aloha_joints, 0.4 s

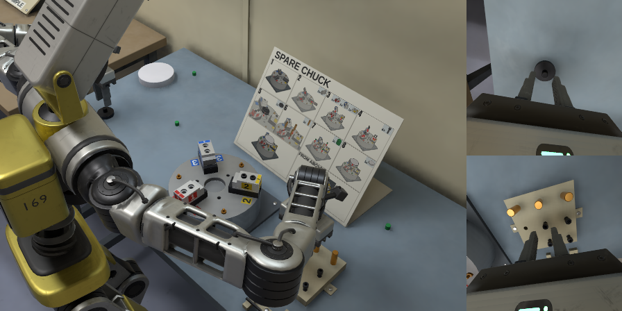R joints 100 70 -115 110 -92 75 -149, 393 -333 73, -1 0 -100, 15 -99 0, 28. L joints 100 104 -115 119 -100 78 -154, 272 455 58, 0 0 -100, 16 -99 0, 34. Torso joints 415. Base. Camera -145 -853 1032, 41 61 -68, 82 -57 -1
[1.745, 1.815, -2.008, 2.077, -1.743, 1.362, -2.688, 0.31, 1.741, 1.220, -2.000, 1.926, -1.606, 1.303, -2.595, 0.25, 0.415, 0.000, 0.000, 0.000]

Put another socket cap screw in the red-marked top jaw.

[1.745, 1.815, -2.009, 2.077, -1.744, 1.362, -2.687, 0.31, 1.734, 1.222, -2.002, 1.918, -1.609, 1.296, -2.623, 0.25, 0.415, 0.000, 0.000, 0.000]
